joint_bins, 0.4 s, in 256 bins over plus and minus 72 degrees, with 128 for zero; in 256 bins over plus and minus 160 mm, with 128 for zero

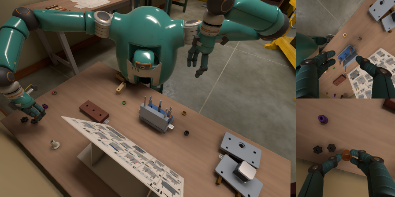R joints 90 86 -92 85 -76 73 111, 480 -465 87, 1 0 -100, 11 99 0, 19, tips 0 -18 146, 12 19 146, -12 18 147. L joints 111 82 -59 121 -55 105 83, 320 224 333, -1 0 -100, 98 21 -1, 50, tips 0 34 146, 12 -33 147, -12 -33 146. Torso joints 474. Base. Camera 810 68 682, -66 -3 -75, -11 99 6

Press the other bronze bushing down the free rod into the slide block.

137 129 129 155 124 132 143 8 128 129 127 128 127 128 128 128 128 128 128 128 128 128 128 128 100 128 128 128 128 128 128 128 128 128 127 128 128 128
